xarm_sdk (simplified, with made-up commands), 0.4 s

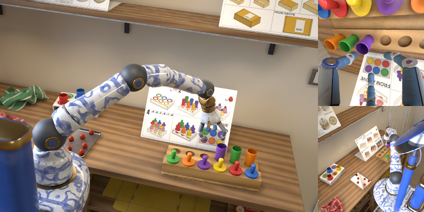R 499 -533 140, 22 -27 -94, 50 85 -13, 68, tips 0 -42 147, 36 22 147, -36 21 146. Base. Camera -799 -525 957, 86 17 -48, 23 -97 8
arm.set_servo_cartesian([499.1, -532.5, 139.8, -172.2, 19.0, 152.0])
arm.set_gripper_position(408)
arm.move_thumb(0.0, -42.2, 146.7)
arm.move_index(36.5, 21.6, 146.6)
arm.move_middle(-36.2, 21.1, 146.3)
base.move(0.0, 0.0, 0.0)

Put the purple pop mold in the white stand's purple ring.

arm.set_servo_cartesian([490.8, -573.6, 127.4, -171.8, 20.2, 151.0])
arm.set_gripper_position(411)
arm.move_thumb(0.0, -42.3, 146.7)
arm.move_index(36.3, 21.6, 146.6)
arm.move_middle(-36.4, 21.1, 146.3)
base.move(0.1, 0.1, 0.0)
